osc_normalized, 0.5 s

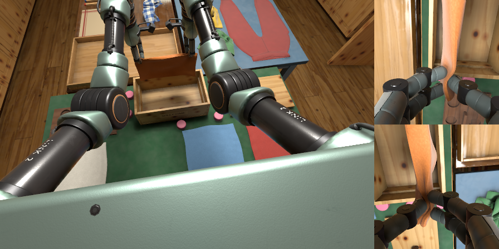R 663 -104 263, 8 0 -100, 100 -1 8, 1, tips 0 -20 144, 12 -2 145, -12 -1 145. L 661 96 261, 8 0 -100, -100 0 -8, 0, tips 0 21 144, 12 4 145, -12 4 145. Base. Camera 115 -9 769, 41 -6 -91, -15 -99 0

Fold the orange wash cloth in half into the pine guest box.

[0.005, 0.004, -0.030, 0.000, 0.000, 0.000, 0.99, 0.000, 0.000, 0.000, 0.000, 0.000, 0.000, 0.000, 0.000, 0.000, 0.005, -0.002, -0.030, 0.000, 0.000, 0.000, 1.00, 0.000, 0.000, 0.000, 0.000, 0.000, 0.000, 0.000, 0.000, 0.000, 0.000, 0.000, 0.000]
